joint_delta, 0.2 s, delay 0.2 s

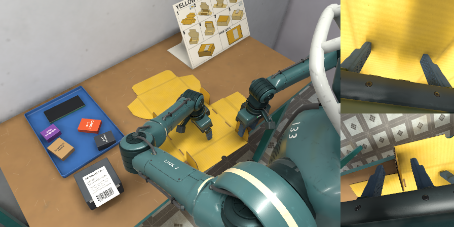R joints 69 43 -97 123 65 -81 82, 332 -135 66, 1 0 -100, -1 100 0, 48. L joints 69 15 -97 80 79 -59 -24, 455 -25 17, 0 -28 -96, 100 0 0, 92. Torso joints 480. Base. Camera 3 415 879, 52 -34 -78, -55 -83 -1

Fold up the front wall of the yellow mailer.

R500503501495501503492492 L493498496492495507499501
